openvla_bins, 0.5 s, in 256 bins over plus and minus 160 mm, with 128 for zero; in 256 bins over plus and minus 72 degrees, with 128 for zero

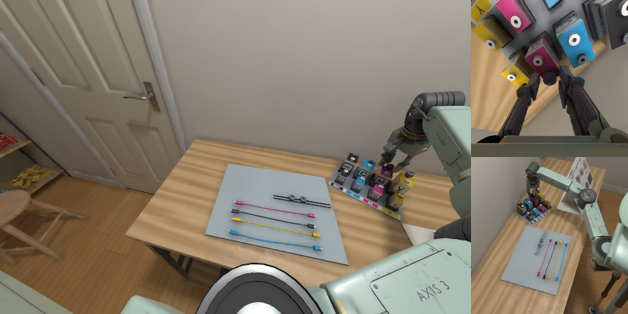R 583 27 584, 25 65 71, -28 -65 70, 31. Base. Head 19 43. Camera 523, 0 -73 -68

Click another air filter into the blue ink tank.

128 113 114 128 128 128 66 128 128 128 128 128
